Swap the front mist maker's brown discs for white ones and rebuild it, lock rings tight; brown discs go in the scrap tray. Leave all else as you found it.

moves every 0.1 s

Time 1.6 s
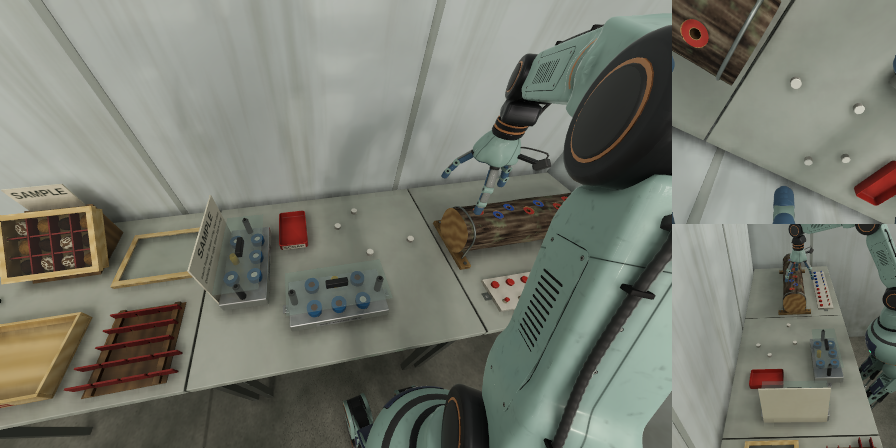C550 R592602363501600500403501475142t500418647i571541647m429541647e561520282

hold
hold
hold
hold
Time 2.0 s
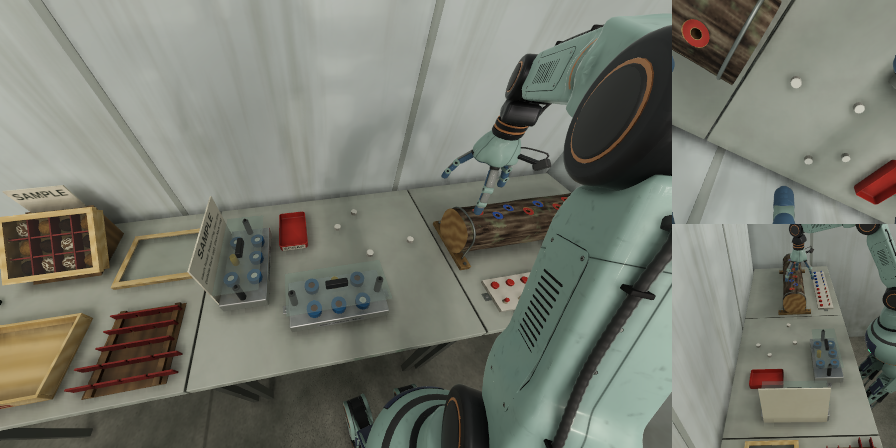C550 R592601363501600500403501474142t500418647i571541647m429541647e560520284

hold
hold
hold
R488502492500502501500t500503500i497498500m503498500
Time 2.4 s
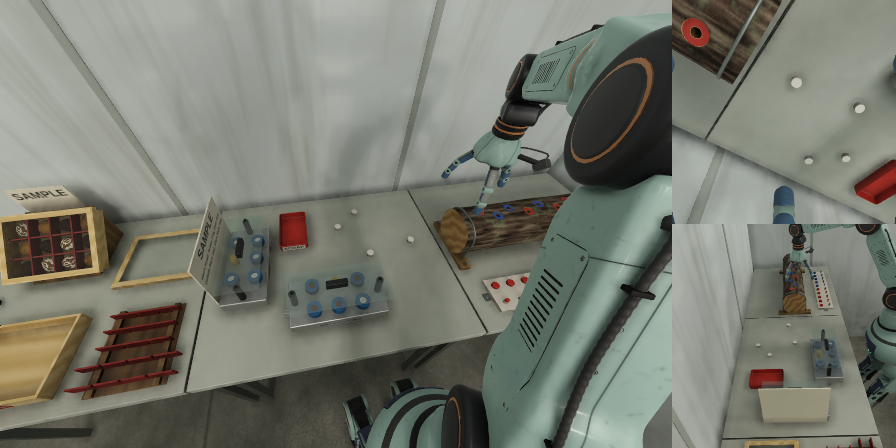C550 R591602363501600500403501475142t500418647i571541647m429541647e560520283

R474505484500504501500t500512500i490494500m510494500
R461507476500506500500i490494500m510494500
R454509470499508500500t500510500i491495500m509495500
R451510468499510500500t500507499i491495499m509495499
